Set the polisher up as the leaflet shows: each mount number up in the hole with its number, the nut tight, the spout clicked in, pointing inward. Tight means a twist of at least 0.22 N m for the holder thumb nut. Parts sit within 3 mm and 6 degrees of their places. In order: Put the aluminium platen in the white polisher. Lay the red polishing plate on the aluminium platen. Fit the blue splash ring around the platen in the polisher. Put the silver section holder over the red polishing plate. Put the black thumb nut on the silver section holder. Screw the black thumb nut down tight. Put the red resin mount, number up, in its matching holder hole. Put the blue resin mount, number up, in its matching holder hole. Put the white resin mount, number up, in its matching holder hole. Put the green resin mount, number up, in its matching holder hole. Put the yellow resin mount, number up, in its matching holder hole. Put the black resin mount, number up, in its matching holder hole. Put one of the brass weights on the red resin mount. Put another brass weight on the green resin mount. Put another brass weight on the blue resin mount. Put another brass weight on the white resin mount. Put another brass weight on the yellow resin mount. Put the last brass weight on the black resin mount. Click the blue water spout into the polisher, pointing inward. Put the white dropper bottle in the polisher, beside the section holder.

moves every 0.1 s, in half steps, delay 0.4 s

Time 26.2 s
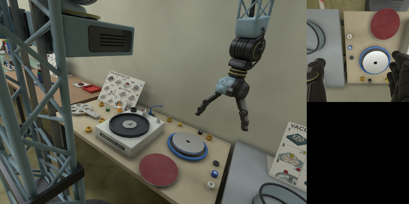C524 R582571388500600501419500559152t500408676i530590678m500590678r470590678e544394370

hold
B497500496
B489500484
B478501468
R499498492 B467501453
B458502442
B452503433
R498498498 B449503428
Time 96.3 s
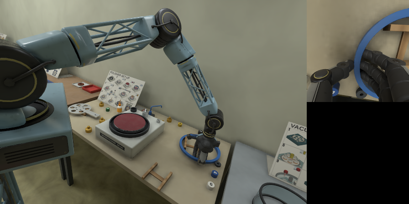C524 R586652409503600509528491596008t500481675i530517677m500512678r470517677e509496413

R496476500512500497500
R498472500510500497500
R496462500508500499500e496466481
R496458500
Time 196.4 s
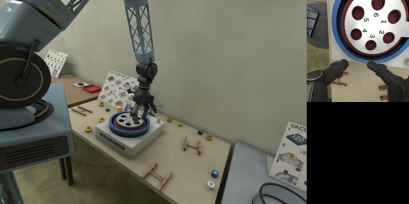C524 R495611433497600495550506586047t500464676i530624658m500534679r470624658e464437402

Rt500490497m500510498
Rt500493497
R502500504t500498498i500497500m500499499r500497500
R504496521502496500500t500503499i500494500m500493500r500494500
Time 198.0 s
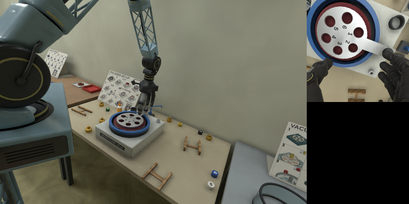C524 R500605467495600501523500597111t500428676i530564678m500562678r470563678e467444409

R514506572506484505500t500511500i500488500m500488500r500488500
R512508572506484503500t500511500i500488500m500488500r500488500
R512508572506484505500t500510500i500488500m500488500r500488500
R512508572506484505500t500510500i500495500m500494500r500495500
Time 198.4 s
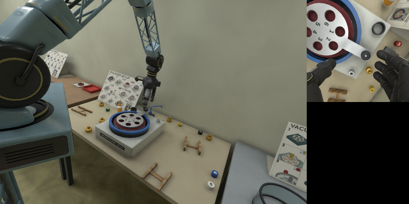C524 R502605482493600503510498599092t500436676i530551678m500551678r470551678e471449412

R514510570506484505500t500511500i500495500m500495500r500495500
R508516571504486504500t500512500i500497500r500497500
R507522567504486502500t500512500
R503528561504488502500t500502500m500498500
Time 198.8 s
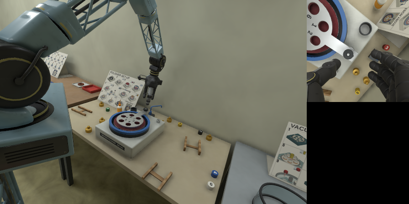C524 R505606497489599505499495600067t500447676i530537678m500537679r470537678e475458417

R502534553504492502500t500508498i500494499m500494499r500495499
R497540544502496502500t500502500i500499500m500499500r500499500
R496546538502496500500t500505500
R491548531t500507499i500498499m500498499r500498499
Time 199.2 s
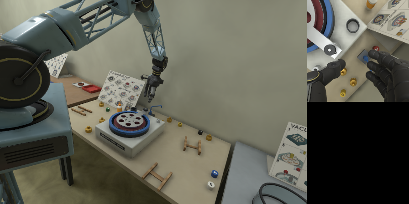C524 R507609511485599505489493599050t500459676i530533678m500532678r470532678e480469424

R491550527t500502500i500501500m500502500r500502500
R491552525502500500500
R491552523
R490548521m500501500
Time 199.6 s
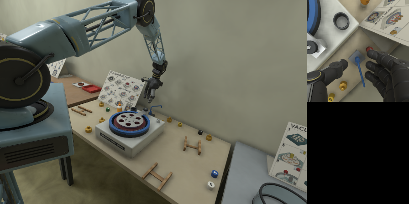C524 R506617520484598505484492598043t500464676i530530678m500530678r470530678e481481430

R490538519i500501500
R495524511
hold
hold
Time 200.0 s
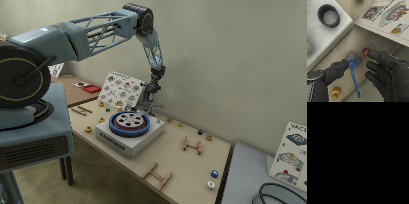C524 R505628526483598506484491598042t500466675i530531678m500531678r470531678e481494435

hold
hold
hold
R495518508
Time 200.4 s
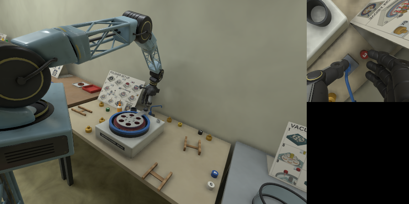C524 R504633528483598506484491598042t500466675i530531678m500531678r470532678e481497437

R492540515
R487558523
R489558527
R487552525
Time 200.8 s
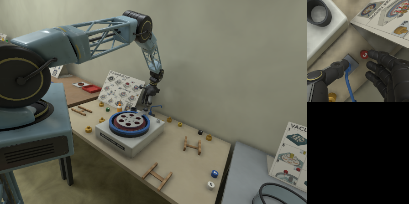C524 R504633528484598506484491598042t500466675i530531678m500531678r470532678e481497436

R490548521
R494538515
R497526512
R497512506
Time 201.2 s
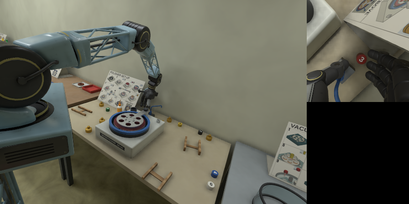C524 R501645534483598506484491598042t500466675i530531678m500531678r470532678e479510441

hold
hold
Rt500501500i500499500m500498500r500499500
R500500500t500504500i500495500m500495500r500496500
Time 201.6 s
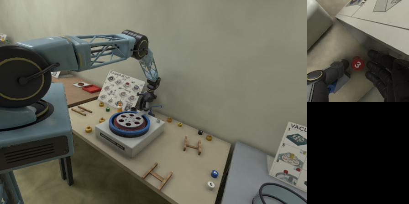C524 R500650536483598506484491598042t500466675i530531678m500531678r470532678e478516442

Rt500508500r500492500
Rt500504500i500495500m500495500r500496500
Rt500504500i500495500m500495500r500496500
Rt500504500i500495500m500495500r500496500
Ri500499500m500499500r500499500
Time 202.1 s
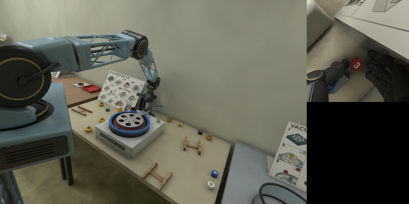C524 R500650536484598506484491598037t500468675i530529678m500529678r470530678e478516443

Rt500512496i500496498m500495498r500495498
Rt500519492i500493497m500490496r500492497
Rt500519492i500492497m500488496r500492497
Rt500516494i500493498m500484495r500493498
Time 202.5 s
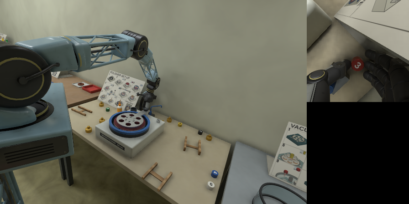C524 R500650536484598506484491598029t500472676i530523678m500525678r470524678e478516443

Rt500513496m500481495
Rt500511497m500479494r500498500
Rt500510497i500499500
Rt500509497i500500501m500484496r500500501
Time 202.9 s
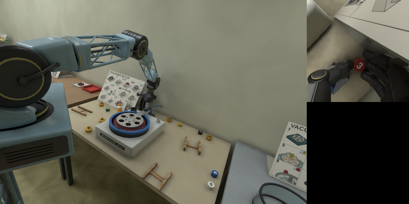C524 R500651536484598506484491598026t500479673i530518675m500529679r470518675e478516443

Rt500507498i500502501m500486496r500501501
Rt500505499i500503502m500487497r500502502
Rt500503499i500503501m500488497r500503501
Rt500502499i500503501r500504501
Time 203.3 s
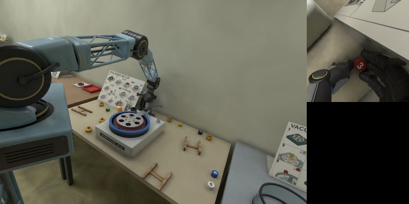C524 R500650536484598506484491598026t500479674i530514675m500529679r470514675e478516443

R500502498t500501500i500503501m500490498
Rt500501500i500503501m500491498r500503501
Rt500503500m500489498
Rt500504499i500501500m500490497
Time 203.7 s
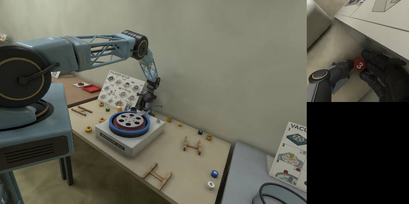C524 R500650536484598506484491598027t500478675i530517676m500528679r470516676e478516443

Rm500492498
R500492498t500504499m500493498
R503476494i500501500
R506456485t500503499
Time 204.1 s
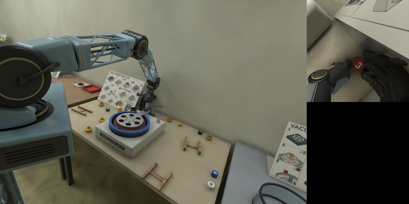C524 R500651536484598506484491598027t500475676i530520677m500526679r470520677e478516443

R511438473r500501500
R516428466
R518422462t500504499m500492498e505418476
R516420462t500505498i500499500e503418472
R515420459t500506498r500499500
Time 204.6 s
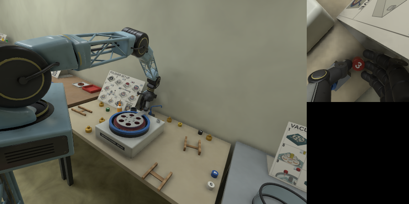C524 R501645534484598507484491598028t500475676i530520677m500526679r470520677e479508440

R517414458m500492498
R520404450
R513406437498502500500
R503420418498504502500
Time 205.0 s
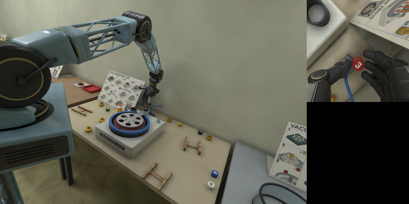C524 R503632528484598507484490598028t500475676i530521677m500525679r470521677e480495436

R493448399498506502500
R484476390500508502500
R475496383498508502500
R471504382498508502500
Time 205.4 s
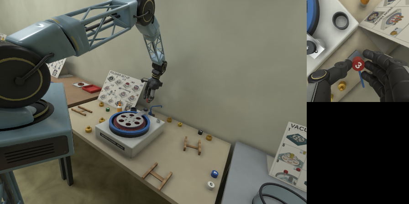C524 R507614518484598507484490598027t500475676i530520677m500526679r470520677e481477427

R471504382498510500500
R473506382498510500500t500505499
R473506382498508502500
R473506382498508502500
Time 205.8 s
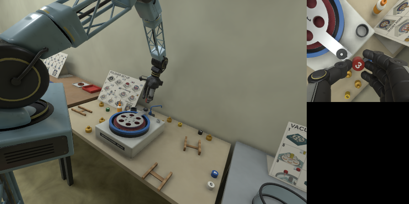C524 R503608493484598508490490599027t500475676i530520677m500526679r470520677e481456412

R472506384500508502500m500493498
R472504388500508500500t500504498i500501500
R476504405498508500500t500504499r500501500
R482502430498506502500t500503499m500494498
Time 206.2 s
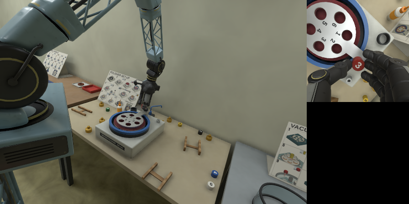C524 R497609470485598509496491599028t500475676i530520677m500525679r470520677e481446401

R489502457t500504499m500492498
R496502479t500505498i500499500r500499500
Rt500506498
hold
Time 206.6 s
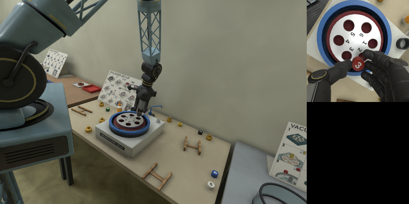C524 R493610451486598510501490599028t500475676i530520677m500526679r470520677e481440393

hold
R502520498
R504542498
R504548498
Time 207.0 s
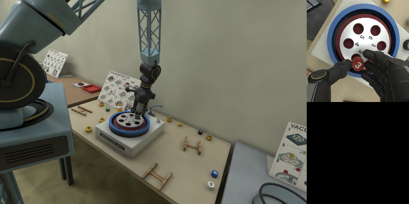C524 R491610445485598510503491600027t500475676i530520677m500525679r470520677e481439390

R502538500
R500524500t500505499r500501500
R500518500i500501500
R502510500t500504499
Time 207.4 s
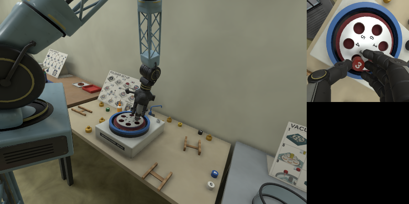C524 R492616445485598509503491600027t500475676i530520677m500525679r470519677e485443394

R500504500
hold
hold
Rt500503499m500496499
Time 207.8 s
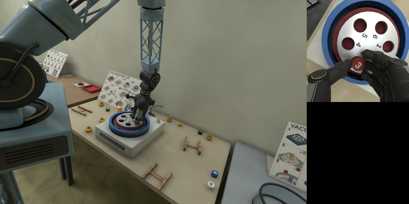C524 R492620445485598509503491600027t500474676i530520677m500525679r470520677e487446395

R500500502t500501500m500500501
R500498502t500499500m500501500r500501500
Ri500501500
R500498500t500499500i500502500m500501499r500502500
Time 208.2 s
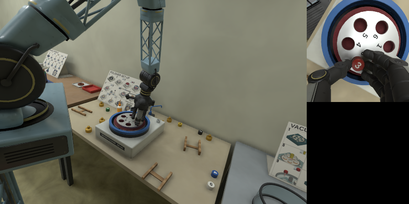C524 R492621445485598509503491600028t500474676i530520677m500525679r470520677e487446396

R500496498t500498500i500503500r500502500
Rt500494500i500506500m500505500r500506500
R500498500t500493500i500508501m500505500r500508501
Rt500495500i500507501r500508501
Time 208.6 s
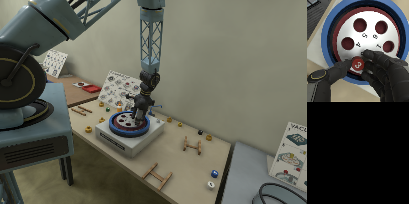C524 R492620445485598509503491600030t500473676i530520677m500526679r470521677e487446396

hold
Rm500500499
R502490498500500498500e486490502
R504470496i500501500
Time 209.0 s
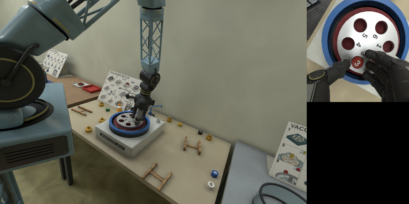C524 R492620445485598509503491600038t500469676i530526677m500530679r470526677e487446395

R507456495496500496500
R515454490495500491500
R515468490495500491500
R509484495
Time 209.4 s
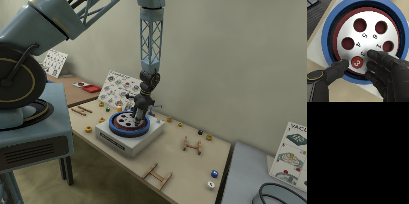C524 R492619445485598509503491600041t500467676i530530678m500531678r470530678e486445395

hold
R500500500
hold
Ri500501500r500501500
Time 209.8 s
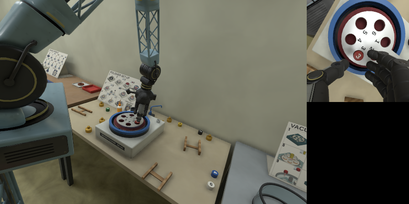C524 R495611443490599507503493600041t500466676i530531678m500531678r470530678e477438394

Rt500492503i500513503m500508503r500514503
Rt500472506i500536504m500528506r500545503
Rt500453503i500571492m500547503r500566495
Rt500449497i500577479m500548497r500570483
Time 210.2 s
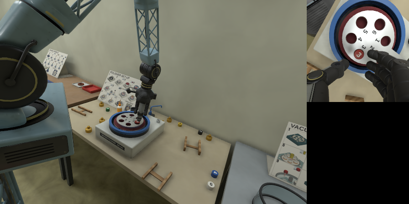C524 R495611443490599507502493600041t500466676i530531678m500531678r470530678e477438394

Rt500465495i500558476m500535494r500547481
Ri500524487
Rt500489496i500511491m500507498r500515488
Ri500505496r500511492
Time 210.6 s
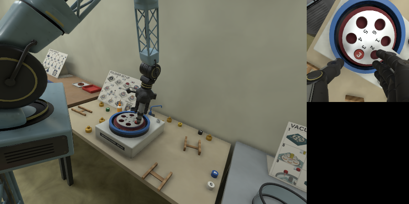C524 R495611443490599507502493600088t500445682i530565682m500556684r470569682e477438394

R502500498t500498498m500498500
R517504490t500504499m500495500r500504497
R536508480498500498500t500508500m500492500
R562514467t500510500m500490500
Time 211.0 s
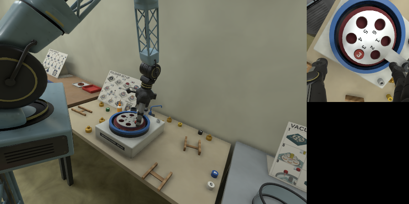C524 R495611443490599507502493600152t500411678i530620661m500590678r470616663e477438394

R579518460t500511500m500490500
R594522452500500498500t500510500m500489500
R598524448500500496500t500507500m500489500
R598524448498500496500t500506499m500489499
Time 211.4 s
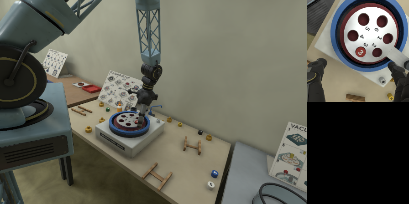C524 R498612442491599506502494600149t500412676i530625657m500585678r470625657e479439393

R598522448498500496500t500506499m500489499
R600524449t500507500m500489500
R600524449500500496500t500508500m500489500
R598524448t500508500m500489500
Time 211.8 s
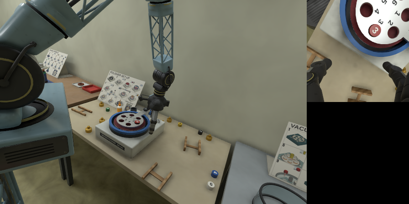C524 R516616433492599506502494600124t500424676i530625657m500572678r470625657e490443388

R598522448498500496500t500509500m500488500
R598522448t500509500m500488500e543534477
R600524449498500496500t500509500m500488500
R600524449t500509500m500488500
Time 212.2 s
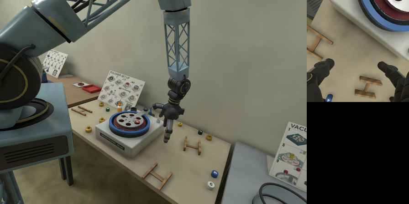C524 R536621423494600505502495600105t500431676i530625657m500558678r470625657e501449382

R598524448500500496500t500509500m500488500
R598522448500500496500t500509500m500495500
R598522448498500496500t500510500m500495500
R598524448498502496500t500511500
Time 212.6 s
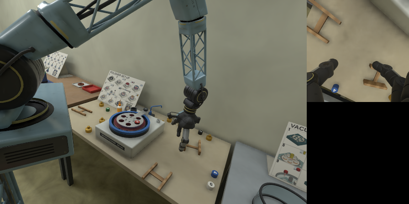C524 R558626411496600504501496600078t500441676i530625657m500543678r470625657e513459374

R598524450t500512500
R594522452500500496500t500512500
R587520455t500503499m500494499r500499501
R568516465498500496500t500509498i500497503m500484496r500495504
